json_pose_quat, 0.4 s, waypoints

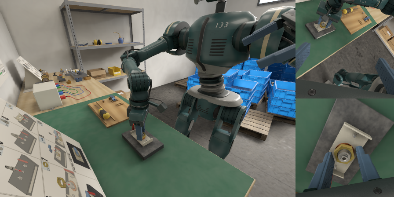R 483 -11 48, 1 -2 -100, 76 64 -1, 37. L 284 230 350, 34 -77 -55, -75 -57 34, 110. Base. Camera 716 337 388, -56 -72 -42, -78 63 -3
{"right": {"position": [0.483, -0.011, 0.048], "rotation": [0.008, 0.422, 0.907, -0.010], "gripper": 0.037}, "left": {"position": [0.284, 0.230, 0.350], "rotation": [0.336, 0.821, -0.317, 0.336], "gripper": 0.110}, "base": [0.000, 0.000, 0.000]}

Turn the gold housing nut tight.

{"right": {"position": [0.483, -0.012, 0.048], "rotation": [0.000, 0.009, 1.000, -0.012]}}
